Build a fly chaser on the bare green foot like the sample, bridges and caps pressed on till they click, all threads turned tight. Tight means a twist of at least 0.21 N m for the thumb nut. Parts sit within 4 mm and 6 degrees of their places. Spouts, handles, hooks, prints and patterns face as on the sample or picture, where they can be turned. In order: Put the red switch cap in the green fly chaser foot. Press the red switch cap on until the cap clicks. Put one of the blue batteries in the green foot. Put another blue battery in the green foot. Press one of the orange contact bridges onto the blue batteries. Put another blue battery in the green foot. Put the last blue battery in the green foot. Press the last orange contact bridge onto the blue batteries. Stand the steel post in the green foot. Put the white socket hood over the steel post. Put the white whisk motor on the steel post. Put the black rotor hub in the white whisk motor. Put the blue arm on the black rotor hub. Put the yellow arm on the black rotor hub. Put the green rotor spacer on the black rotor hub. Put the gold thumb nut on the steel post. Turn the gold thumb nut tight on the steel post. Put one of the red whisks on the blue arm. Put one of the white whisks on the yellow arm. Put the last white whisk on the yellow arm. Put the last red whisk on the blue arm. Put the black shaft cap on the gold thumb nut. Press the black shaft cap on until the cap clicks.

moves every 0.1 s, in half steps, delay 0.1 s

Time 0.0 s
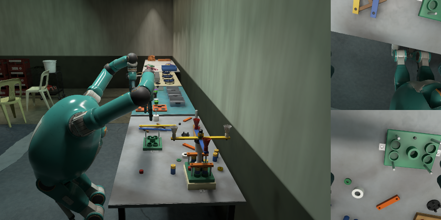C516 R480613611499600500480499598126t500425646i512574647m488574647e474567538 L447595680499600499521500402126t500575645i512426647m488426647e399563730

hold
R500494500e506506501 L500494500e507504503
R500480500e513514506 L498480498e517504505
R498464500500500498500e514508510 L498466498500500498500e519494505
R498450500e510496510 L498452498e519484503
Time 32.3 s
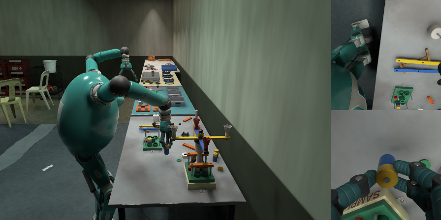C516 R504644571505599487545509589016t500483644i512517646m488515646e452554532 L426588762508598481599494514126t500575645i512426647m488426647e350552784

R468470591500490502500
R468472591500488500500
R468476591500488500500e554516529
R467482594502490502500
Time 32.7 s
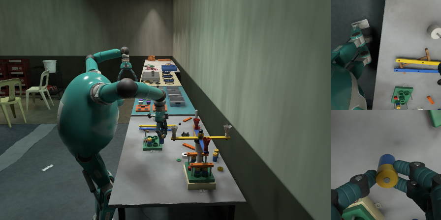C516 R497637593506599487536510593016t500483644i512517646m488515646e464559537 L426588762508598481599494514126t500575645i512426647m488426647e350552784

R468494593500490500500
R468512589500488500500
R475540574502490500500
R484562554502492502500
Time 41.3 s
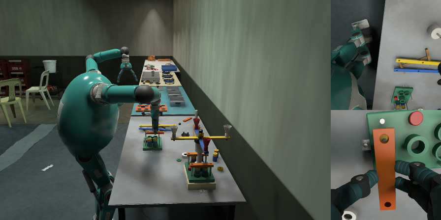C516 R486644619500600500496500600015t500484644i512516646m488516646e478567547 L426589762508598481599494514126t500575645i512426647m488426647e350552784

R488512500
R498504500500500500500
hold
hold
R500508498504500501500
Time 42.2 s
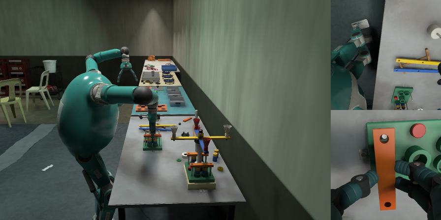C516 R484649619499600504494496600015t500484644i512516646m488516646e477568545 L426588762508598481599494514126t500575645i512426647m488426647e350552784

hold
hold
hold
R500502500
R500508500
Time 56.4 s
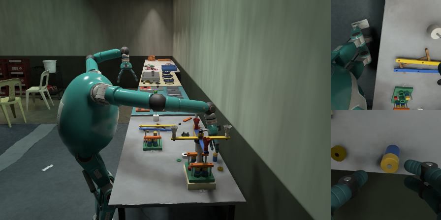C516 R574654578518597484494517598045t500469645i512530646m488531646e493583568 L426589762508598481599494514126t500575645i512426647m488426647e350552784

hold
R498508502t500503500i500497500m500497500
R496516503t500504500i500496500m500496500
R498526502
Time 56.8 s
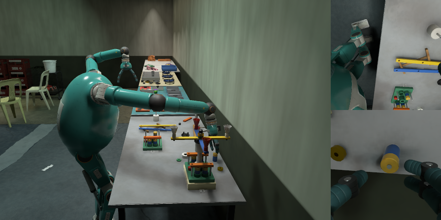C516 R574655578518597484494517598044t500469645i512530646m488530646e493583568 L426588762508598481599494514126t500575645i512426647m488426647e350552784

R500532502t500504500i500496500m500496500
R502528500t500504500i500496500m500496500
R502518498t500504500i500496500m500496500
R502508500t500504500i500496500m500496500
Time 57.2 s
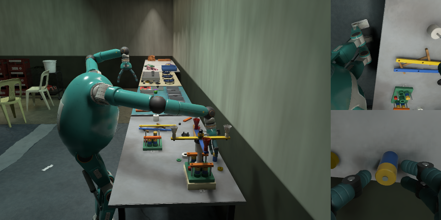C516 R574661578518597484494517598034t500474645i512525646m488525646e494586569 L426589762508598481599494514126t500575645i512426647m488426647e350552784

Rt500504501i500496501m500496501
Rt500504501i500496501m500496501
Rt500504500i500496500m500496500
Rt500505500i500494500m500494500
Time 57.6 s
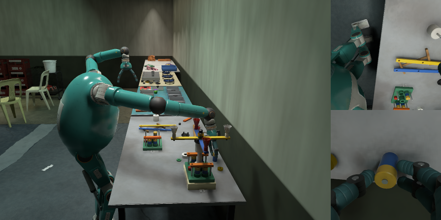C516 R575662578518597484494517598025t500478646i512521647m488521647e494587569 L426589762508598481599494514126t500575645i512426647m488426647e350552784

Rt500501500i500494500m500494500
Ri500499500m500495500
Rt500506498i500496498m500497499
R500498500t500518493i500489495m500491496
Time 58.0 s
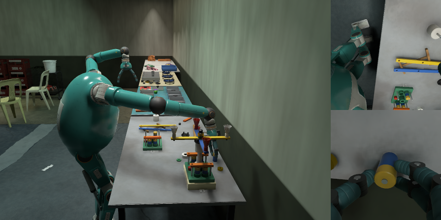C516 R575662578518597484494517598021t500479646i512518647m488516647e494587569 L426589762508598481599494514126t500575645i512426647m488426647e350552784

R496486501t500526488i500482493m500484493
R489470506t500520491i500485494m500487494e495472483
R468456522t500518492i500484494m500486494
R444450537t500517493
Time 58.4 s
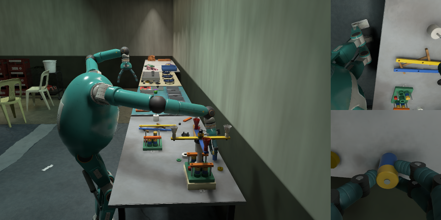C516 R574659579518597484494517598016t500483645i512518647m488516647e493584568 L426589762508598481599494514126t500575645i512426647m488426647e350552784

R429452546t500520491i500482493m500484493
R422460551t500522490i500480492m500482493
R421466555t500525488i500478491m500480491
R421470555
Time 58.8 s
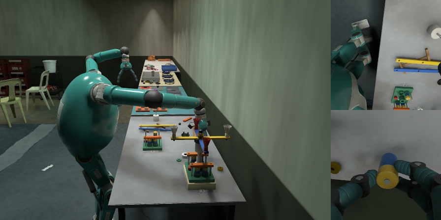C516 R559649588519597484494518598016t500483645i512518647m488516646e488575558 L425588762508598481599494514126t500575645i512426647m488426647e350552784

R419474556t500524488
R417474556
R417474556e493480495
R419472556e498480502
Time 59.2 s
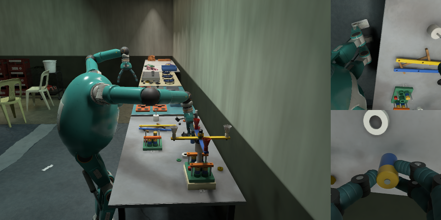C516 R542643601519597484494517598016t500484645i512518647m488516646e485571554 L426589762508598481599494514126t500575645i512426647m488426647e350552784

R419474556e504486509
R419476556e509494515
R421472555500500500500e512492520
R419474556e515490524
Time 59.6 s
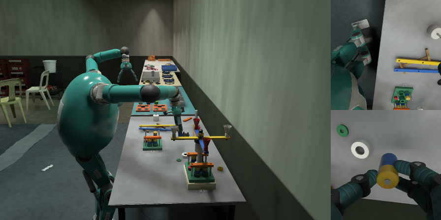C516 R524637614519597484494517598016t500484645i512518647m488516646e485567555 L426588762508598481599494514126t500575645i512426647m488426647e350552784

R419474556
R419472556
R419478556
R421478555
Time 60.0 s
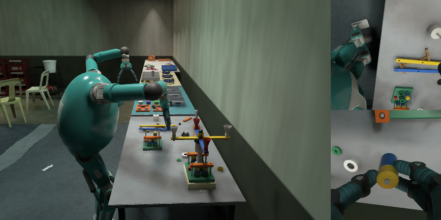C516 R506631626519597484494517598016t500484645i512518647m488516646e489566561 L426589762508598481599494514126t500575645i512426647m488426647e350552784

R419488556
R419502556
R426528552498500500500
R435552545
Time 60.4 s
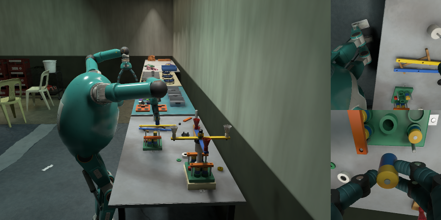C516 R488628639519597484494517598016t500484645i512518647m488516646e496566576 L426589762508598481599494514126t500575645i512426647m488426647e350552784

R455574533e518544562
R473582521502500502500
R487566508t500521490i500480491m500482492
R494544503t500524489i500478491m500480491
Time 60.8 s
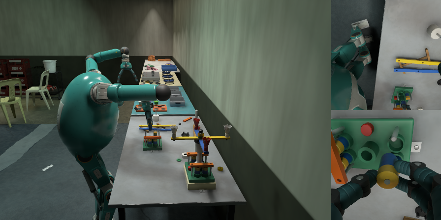C516 R478643646519597484494518598016t500484645i512518647m488516646e500576590 L426588762508598481599494514126t500575645i512426647m488426647e350552783

R500520502
R500506500t500518492i500482493m500484493
Rt500516493i500483494m500485494
hold
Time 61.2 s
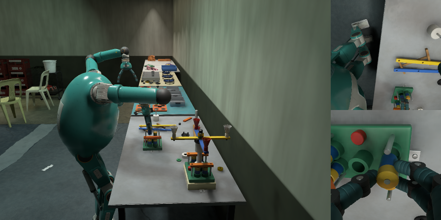C516 R477649647518597484494517598016t500483645i512518647m488516646e500580590 L426588762508598481599494514126t500575645i512426647m488426647e350552783

R500500500
R502504498507500503500
R501508496514498508500
R501510496514498508500
R502512498509500504500
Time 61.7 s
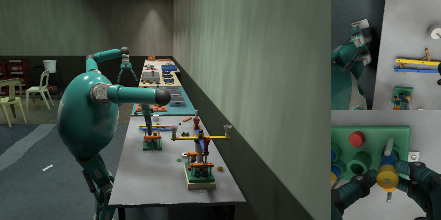C516 R477650646516598489493512599016t500483645i512518647m488516646e499581586 L426589762508598481599494514126t500575645i512426647m488426647e350552784

R502516500
R500522500t500519491i500482492m500484493
R500526500t500522490i500480491m500482492
R500524500t500524488i500478490m500480491
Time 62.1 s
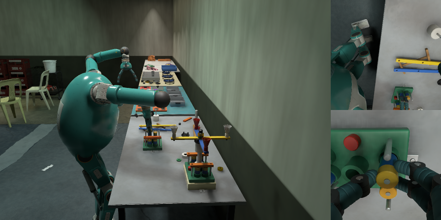C516 R478654646514599493493508599016t500483645i512517647m488516646e498583583 L426589762508598481599494514126t500575645i512426647m488426647e350552783

R500514500
hold
Rt500524489
hold
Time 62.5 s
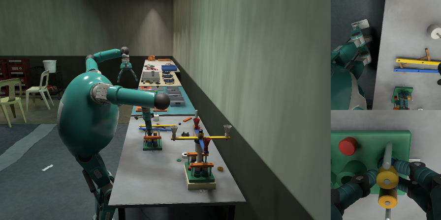C516 R477657646514599493493508599016t500483645i512517646m488516646e498585583 L426589762508598481599494514126t500575645i512426647m488426647e350552783

Rt500518492i500483493m500485493
Rt500506498i500494498m500495498
Rt500499500i500501500m500501500
Rt500498500i500502500m500502500
Rt500497500i500503500m500503500
R502486502t500496500i500504500m500504500
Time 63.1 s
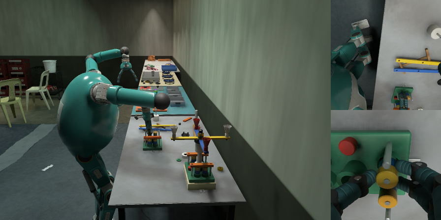C516 R477657646514599493493508599021t500481645i512520647m488518646e498585583 L426589762508598481599494514126t500575645i512426647m488426647e350552783

R507470503500498500500t500487500i500512500m500514500
R517446495502490500500t500482500i500518500m500519500
R528430485504480501500i500515500
R531426478506472501500t500491500
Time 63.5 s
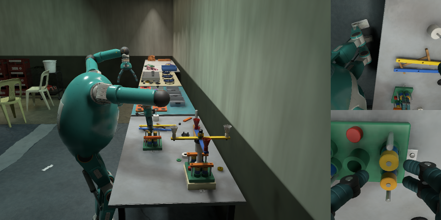C516 R480648646514599495487507599048t500467645i512532647m488532647e498580581 L426589762508598481599494514126t500575645i512426647m488426647e350552783

R531432470506468501500
R530436464507466503500
R527436460507466503500
R522438455507466503500
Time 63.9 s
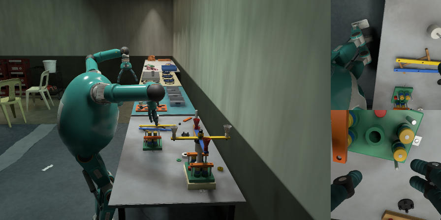C516 R487633639513599504464501593059t500462645i512538647m488538646e491569565 L426589762508598481599494514126t500575645i512426647m488426647e350552783

R518440452505464503500
R515440450505464503500
R511440449505466503500
R505440448505466505500
